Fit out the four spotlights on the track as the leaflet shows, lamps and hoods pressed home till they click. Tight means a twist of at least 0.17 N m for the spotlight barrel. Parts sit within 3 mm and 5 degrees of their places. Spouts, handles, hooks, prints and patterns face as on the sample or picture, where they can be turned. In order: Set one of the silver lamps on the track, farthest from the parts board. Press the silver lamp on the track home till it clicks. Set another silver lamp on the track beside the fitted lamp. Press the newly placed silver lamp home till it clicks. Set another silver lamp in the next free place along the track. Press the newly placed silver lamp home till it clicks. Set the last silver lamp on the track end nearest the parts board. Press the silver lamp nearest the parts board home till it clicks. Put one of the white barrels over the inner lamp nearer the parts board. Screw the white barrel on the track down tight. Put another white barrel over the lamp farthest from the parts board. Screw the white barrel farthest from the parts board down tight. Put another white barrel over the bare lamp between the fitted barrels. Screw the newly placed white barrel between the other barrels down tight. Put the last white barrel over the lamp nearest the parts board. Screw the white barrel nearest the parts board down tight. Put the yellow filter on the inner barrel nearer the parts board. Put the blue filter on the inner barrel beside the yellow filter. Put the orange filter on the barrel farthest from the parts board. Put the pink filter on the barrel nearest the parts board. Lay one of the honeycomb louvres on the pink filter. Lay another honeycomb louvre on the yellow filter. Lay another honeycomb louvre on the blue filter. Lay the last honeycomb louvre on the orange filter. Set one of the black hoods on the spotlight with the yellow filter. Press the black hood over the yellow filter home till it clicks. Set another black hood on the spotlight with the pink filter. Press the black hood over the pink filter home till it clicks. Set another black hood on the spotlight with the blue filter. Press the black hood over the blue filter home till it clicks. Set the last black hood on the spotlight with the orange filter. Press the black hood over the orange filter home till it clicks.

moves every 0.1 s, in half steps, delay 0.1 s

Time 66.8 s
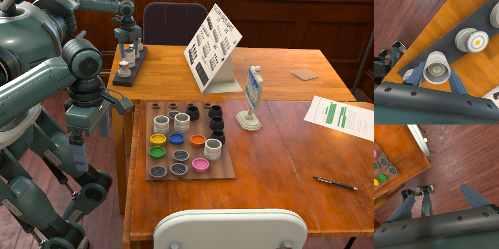C536 R461635407500600500481500402110e399608375 L445692648500600500592500539054e373626633

L502500500500616500500
L504500500500616500500e504496502
L504500502500616500500
L506500501500616500500e502494502
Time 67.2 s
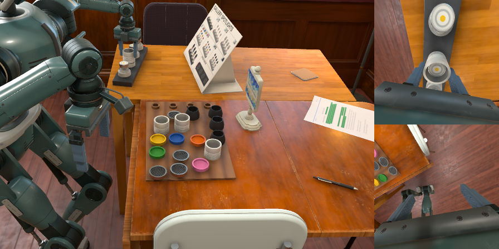C536 R460635408500600500481500402110e399608375 L444692648500600499591500459054e372624633

L506500499502618500500
L508500497500616500500e502494502
L506500495500618500500e504496502
L506500495500616500500
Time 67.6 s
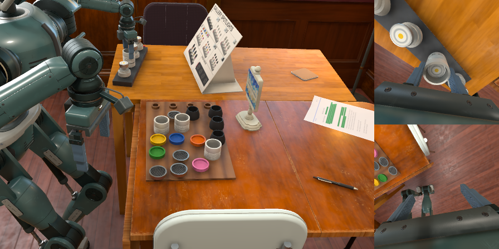C536 R460635408500600500481500402110e399608375 L444692648500600500530500405054e373623634

L506500495500616500500e504496502
L506498495500616500500
L506498495500616500500e504496502
L504498496500618500500
